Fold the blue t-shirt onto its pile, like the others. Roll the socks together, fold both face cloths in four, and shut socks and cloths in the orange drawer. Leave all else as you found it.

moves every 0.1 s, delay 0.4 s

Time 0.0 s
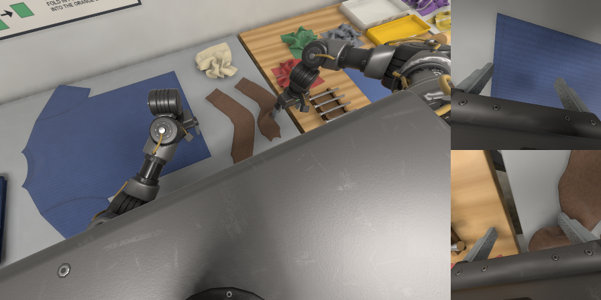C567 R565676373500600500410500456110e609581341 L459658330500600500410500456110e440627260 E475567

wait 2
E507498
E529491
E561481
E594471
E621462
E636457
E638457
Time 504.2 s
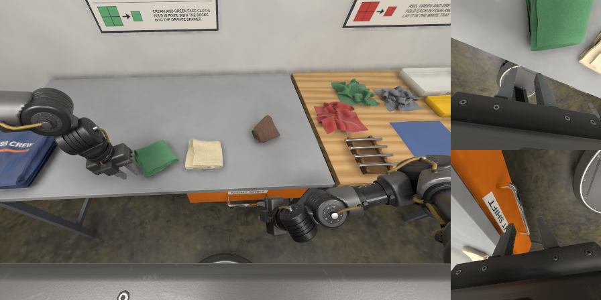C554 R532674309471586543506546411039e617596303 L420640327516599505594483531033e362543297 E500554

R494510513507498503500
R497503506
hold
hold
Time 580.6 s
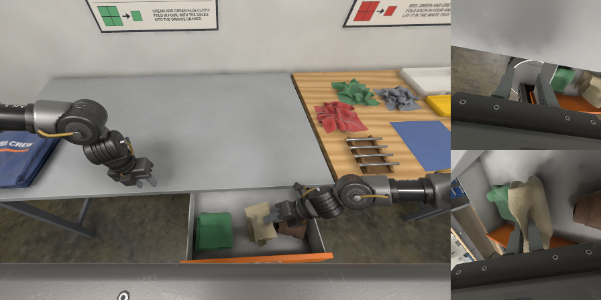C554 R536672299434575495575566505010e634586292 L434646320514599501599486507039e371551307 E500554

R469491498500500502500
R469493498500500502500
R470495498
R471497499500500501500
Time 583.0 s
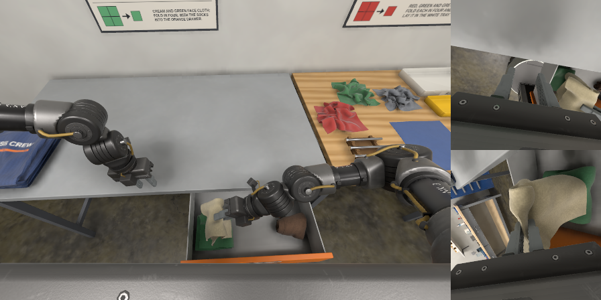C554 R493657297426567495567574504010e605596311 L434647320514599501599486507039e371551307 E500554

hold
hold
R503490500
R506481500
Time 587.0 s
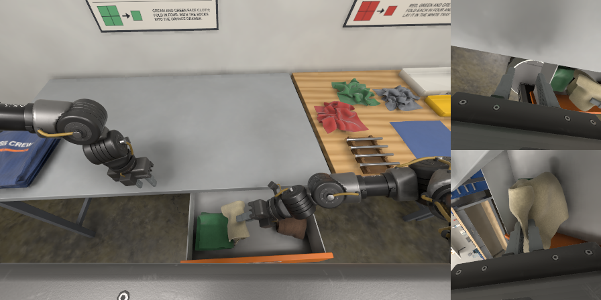C554 R511666298428569495569572505010e620594301 L434646320514599501599486506039e371551307 E500554

R511510501500500500500
R512511501500500499500
R513512501
R515514501500500498500
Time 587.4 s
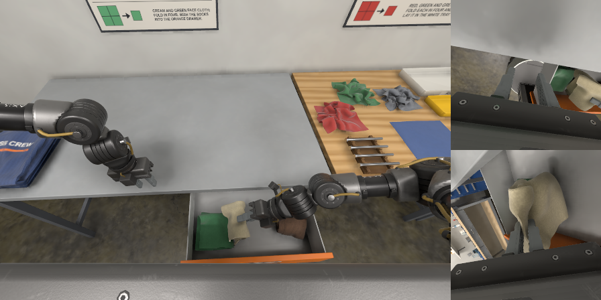C554 R513667298428569495569572504010e621594301 L434646320514599501599486507039e371551307 E500554

R517516500500500498500
R517516500500500498500
R511510500
hold
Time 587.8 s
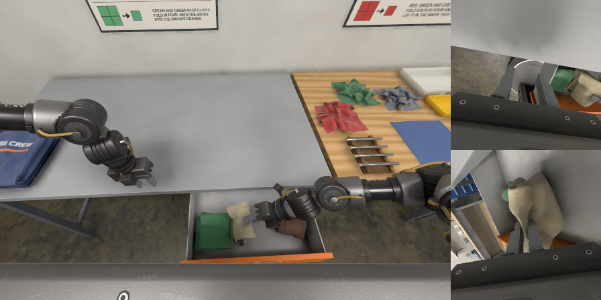C554 R517671299429570495570572505010e624595298 L434646320514599501599486507039e371551307 E500554

R500500500500500499500
hold
R500500500
hold
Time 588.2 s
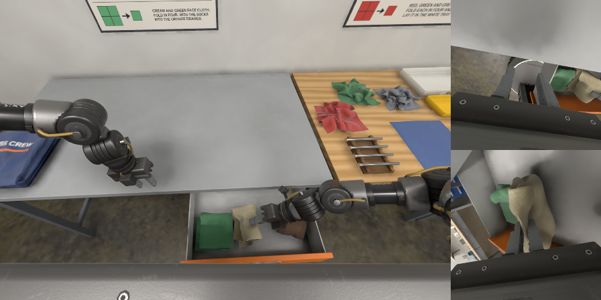C554 R523677299430572495571570505010e626595295 L434646320514599501599486507039e371551307 E500554

hold
R501501500
R506507500501501496500
R513514500501501492500e498497504
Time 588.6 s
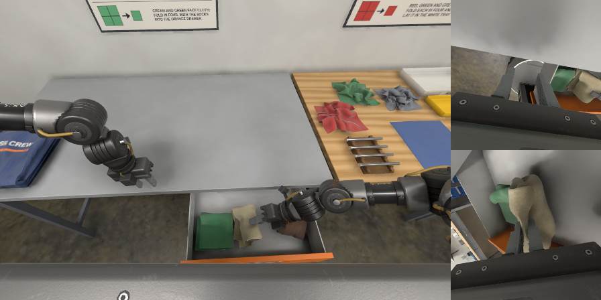C554 R524677299431572495572569505010e626595295 L434646320514599501599486507039e371551307 E500554

R514517500501500491500
R512516501501500490500
R511516501500500488500
R510516501500500487500
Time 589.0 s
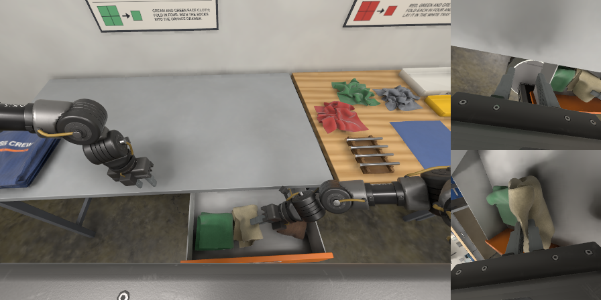C554 R525679299432574496573568505010e626595295 L434646320514599501599486507039e371551307 E500554

R508516500501500486500
R506514500501500486500
R504508500501500491500
hold
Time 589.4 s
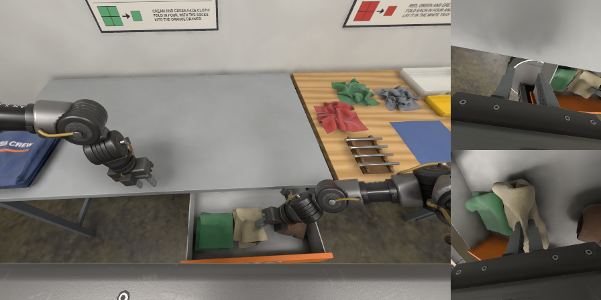C554 R531687299446584497584554505010e623595298 L434646320514599501599486507039e371551307 E500554

R500500500500500499500
hold
hold
R501500500499499497510
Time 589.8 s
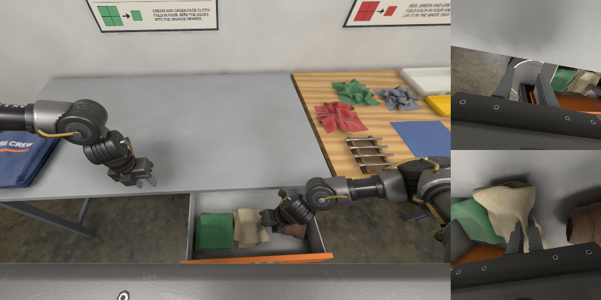C554 R533692299459591498591541506010e617596302 L434647320514599500599486507039e371551306 E500554

R503499499499499494518
R505498500500500493500
R505498500501500493518
R506497500500499493500
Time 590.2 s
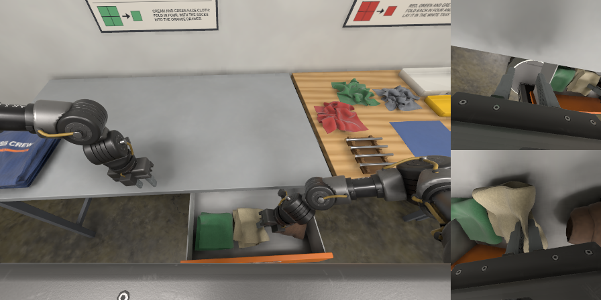C554 R533692300459591498591541506010e617596303 L434646320514599501599486506039e371551307 E500554

R506496500500500493500
R505494501500500494500
R504493500500500496504
R503490500500500497500
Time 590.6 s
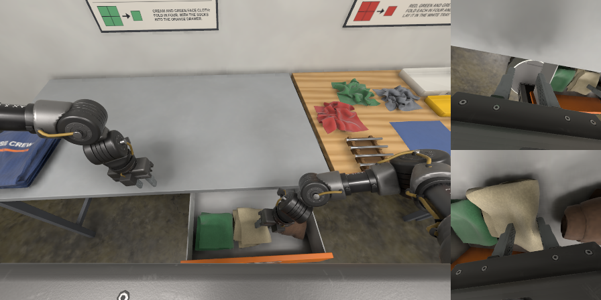C554 R535691299469595498595531506040e613595306 L434646320514599501599486507039e371551307 E500554

R502486500500500496500
R500479500500500496500
R498472500500500495500
R496465499500500495500e480474524
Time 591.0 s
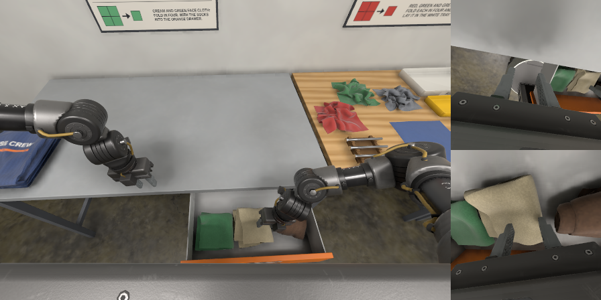C554 R537689300476597498597524506044e610593310 L434647320514599500599486507039e371551307 E500554

R495462499500500495500
R498475500
hold
R500499499
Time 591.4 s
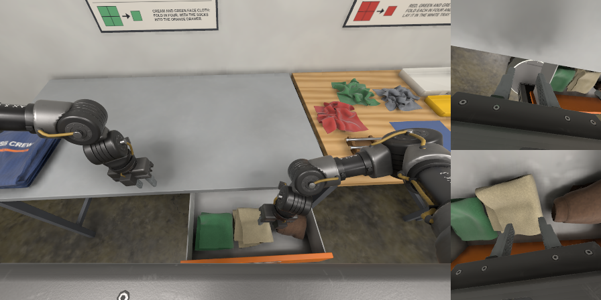C554 R537678300483598499598517506044e606588315 L434646320514599500599486507039e371551307 E500554

hold
R500500500
R500500500500501500500
R504497499498507502500
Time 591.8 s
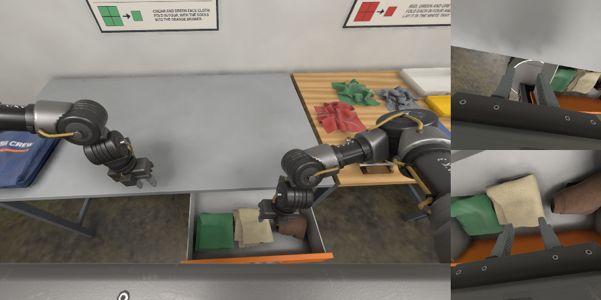C554 R537669300486599499599514506044e601580322 L434647320514599500599486507039e371551307 E500554

R509494499496514504500
R512494498495516505500
R512494497495517505500
R511494496494517504500
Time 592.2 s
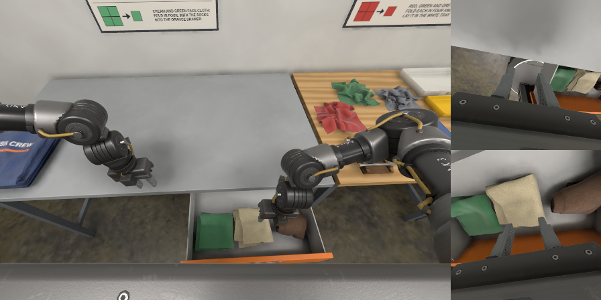C554 R537669299486599499599514504044e600580322 L434647320514599501599486507039e371551307 E500554

R510494495494517504497
R510494495495517505500
R510495495495517505500
R510496494495517505500
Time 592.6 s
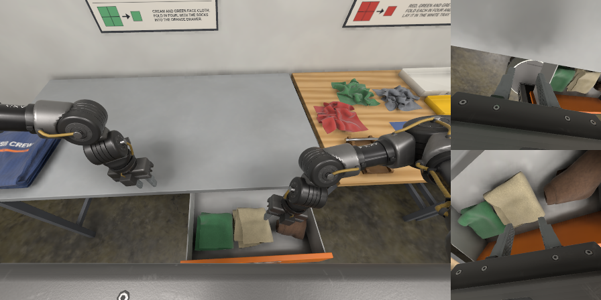C554 R541666299478598496596520478044e612578316 L434647320514599501599486507039e370551307 E500554

R509496493495517505500
R509496493496516505500
R509497493497515505500
R509497492497515505500e524498474
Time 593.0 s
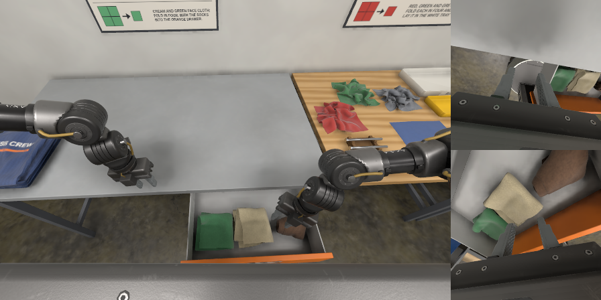C554 R546664297470595494585523453041e624578308 L434647320514599500599486507039e371551307 E500554

R510497490497515506500e523496472
R510497488498514506500
R509497486498514506500
R508497486497515506500
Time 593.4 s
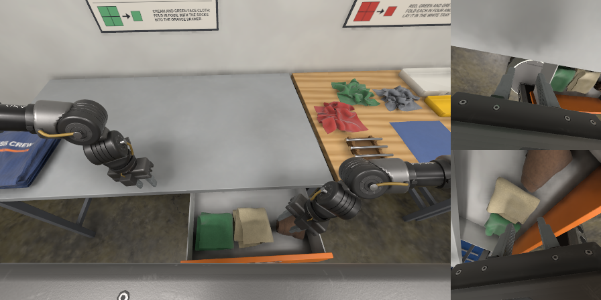C554 R550662294462593497569526432041e634577298 L434647320514599500599486507039e371551307 E500554

R507498484497515506500
R505499483498514506500
R503499480498514506497
R499500474502512506497
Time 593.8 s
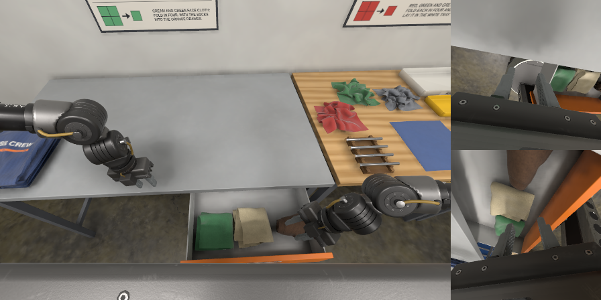C554 R554661288454589502550528418041e644576285 L434646320514599500599486507039e371551307 E500554

R495502468507509505500
R491505463508507505500
R489508461508507504500
R485510464509508504500
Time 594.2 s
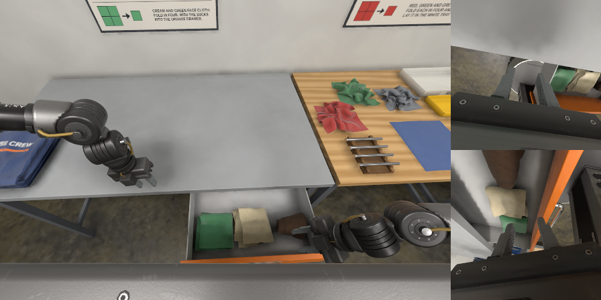C554 R556660280448585510528529408041e651576270 L434646320514599500599486507039e371551306 E500554

R484512469509508504500
R481515477509507500500
R478517485509507495497e466553466
R475521490509506493497
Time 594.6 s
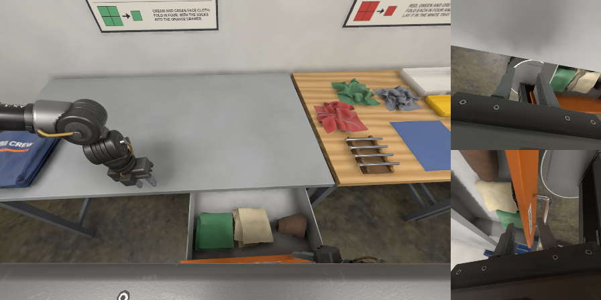C554 R552663264444579525516540410038e652584253 L434646320514599500599486507039e371551307 E500554

R474524492508506493500
R475525494508506492500
R479523497508506492500
R482523501505504495500
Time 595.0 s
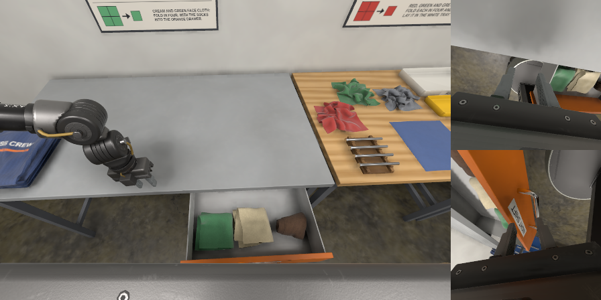C554 R544670255449576541507551414036e642604237 L434646320514599501599486507039e371551307 E500554

R486522507502502498495
R489521513
R491520517
R495514513
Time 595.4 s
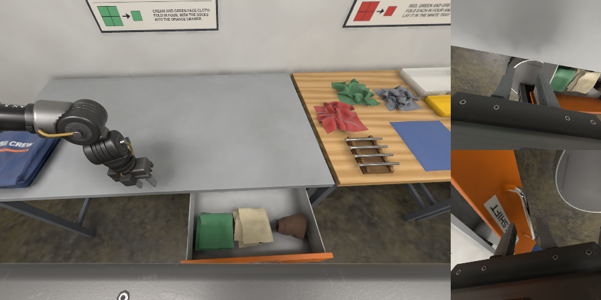C554 R534681253461575553506560420035e624621223 L434646320514599501599486507039e371551307 E500554

R498505505
hold
hold
R500500500500500500488
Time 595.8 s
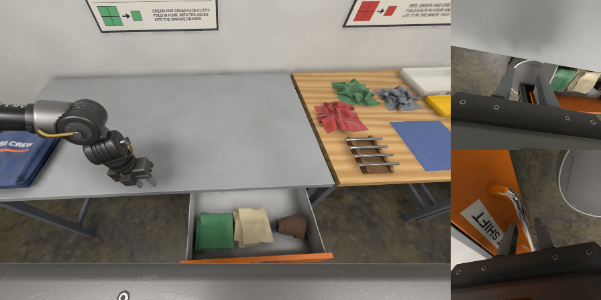C554 R530690258462575555506561421030e616626225 L434646320514599500599486507039e371551306 E500554

hold
hold
hold
R500500500500500500489
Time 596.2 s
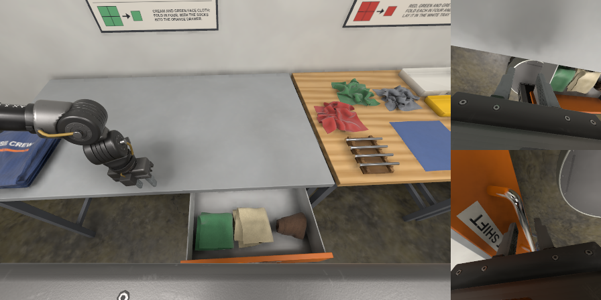C554 R529690259462575554506560421030e616627227 L434646320514599501599486506039e371551307 E500554

hold
hold
hold
hold
